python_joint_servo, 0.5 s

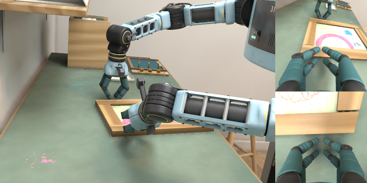R joints 77 34 -91 77 -101 79 -145, 546 -182 17, 1 -2 -100, 99 16 1, 11, tips 20 -13 131, 19 14 131, -19 14 131, -19 -14 131. L joints 37 47 -49 88 -71 60 -153, 502 115 49, 7 -82 -57, -97 -18 15, 4, tips 19 10 131, 19 -10 131, -19 -17 133, -19 13 132. Torso joints 672. Base. Camera 641 898 396, -16 -94 -31, -99 13 10
right.servo_j([1.336, 0.588, -1.596, 1.342, -1.757, 1.381, -2.529])
right.gripper.move(0.011)
right.move_thumb(0.020, -0.013, 0.131)
right.move_index(0.019, 0.014, 0.131)
right.move_middle(-0.019, 0.014, 0.131)
right.move_ring(-0.019, -0.014, 0.131)
left.servo_j([0.649, 0.820, -0.853, 1.530, -1.236, 1.056, -2.665])
left.gripper.move(0.004)
left.move_thumb(0.019, 0.010, 0.131)
left.move_index(0.019, -0.010, 0.131)
left.move_middle(-0.019, -0.017, 0.133)
left.move_ring(-0.019, 0.013, 0.132)
torso.move(0.672)
base.move(0.000, 0.000, 0.000)

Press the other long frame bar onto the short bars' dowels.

right.servo_j([1.271, 1.058, -1.648, 2.104, -1.880, 1.365, -2.221])
right.gripper.move(0.012)
right.move_thumb(0.018, -0.014, 0.131)
right.move_middle(-0.019, 0.014, 0.132)
left.servo_j([0.251, 1.225, -0.843, 2.201, -1.277, 0.662, -2.539])
left.move_middle(-0.019, -0.011, 0.131)
left.move_ring(-0.019, 0.010, 0.131)
